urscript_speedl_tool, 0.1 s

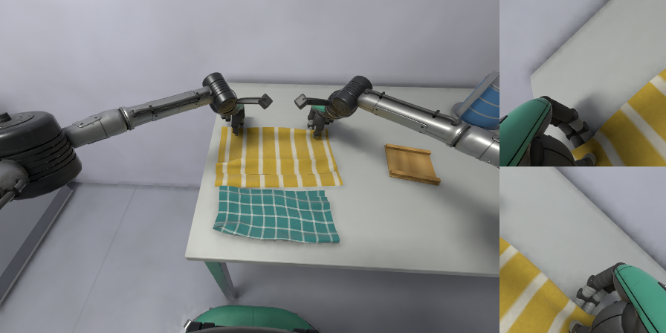R 199 475 507, 0 100 -3, -2 3 100, 12, tips 16 36 123, 23 62 125, 6 62 124, -10 42 57, -22 41 52. L -42 476 519, -2 100 -3, -13 -3 -99, 11, tips 16 -36 122, 23 -62 124, 6 -62 124, -10 -42 56, -22 -41 51. Base. Head 3 46. Camera 490, 0 79 62, 100 1 0

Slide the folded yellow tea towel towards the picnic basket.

speedl(in_tool([0.000, 0.000, 0.000, 0.00, 0.00, 0.00]), a=5) # right
rq_move(222) # right
set_thumb([0.000, -0.011, 0.007]) # right
set_index([0.000, 0.000, 0.000]) # right
set_middle([0.000, 0.000, 0.000]) # right
set_ring([0.000, -0.007, 0.012]) # right
set_little([0.004, -0.003, 0.011]) # right
speedl(in_tool([0.000, 0.000, 0.000, 0.00, 0.00, 0.00]), a=5) # left
rq_move(217) # left
set_thumb([0.000, 0.000, 0.000]) # left
set_index([0.000, 0.000, 0.000]) # left
set_middle([0.000, 0.000, 0.000]) # left
set_ring([0.001, 0.010, 0.023]) # left
set_little([-0.001, 0.004, 0.019]) # left
set_base([0.000, 0.000, 0.00])
set_head([0.00, 0.00])
